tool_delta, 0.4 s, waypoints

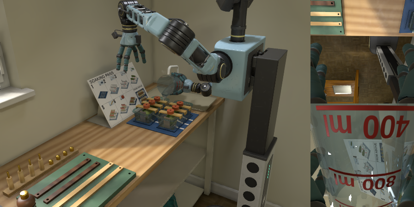R 105 669 1808, -87 -3 49, -12 98 -15, 112, tips 19 -60 130, 19 68 128, -19 69 128, -19 -62 131. L -105 358 1210, 0 100 0, 54 0 84, 112, tips 19 66 131, 19 -66 131, -19 -66 131, -19 66 131. Base. Camera 824, -1 41 91, 100 2 0

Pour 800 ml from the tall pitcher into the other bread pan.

R497497500500500497485t500518503i500471506m500472507r500522504 L500500500 B500500500
